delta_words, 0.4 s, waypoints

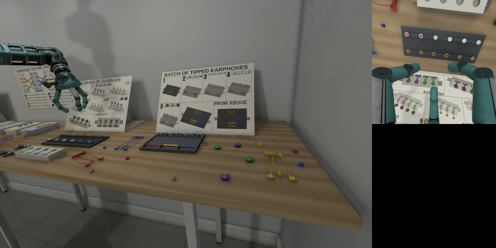R -509 109 741, 6 100 2, -74 3 67, 64, tips 0 -41 147, 35 20 147, -35 20 147. Base. Camera 255, -3 30 95, 100 10 0

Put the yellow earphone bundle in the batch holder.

R right 0 open 1t500500499i500501499m500500499 B500500354
